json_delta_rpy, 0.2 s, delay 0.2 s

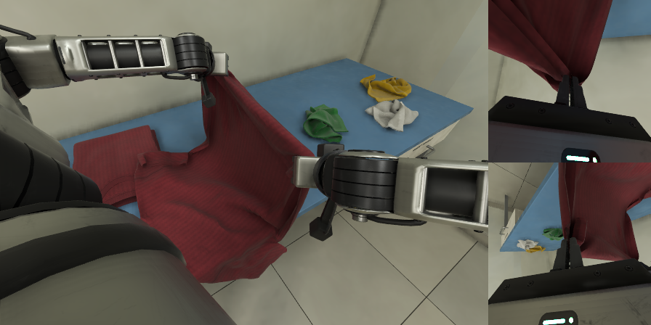R 424 158 1039, 58 46 -68, -62 78 0, 4. L 498 533 1113, 69 54 -48, -62 79 0, 5. Base. Head 42 45. Camera 101 55 1364, 52 47 -71, 67 -74 0

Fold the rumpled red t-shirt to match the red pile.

{"right": {"position": {"x": -0.9, "y": 0.1, "z": -0.1}, "grip": 0.00}, "left": {"position": {"x": -1.2, "y": -0.3, "z": 0.0}, "grip": 0.03}}
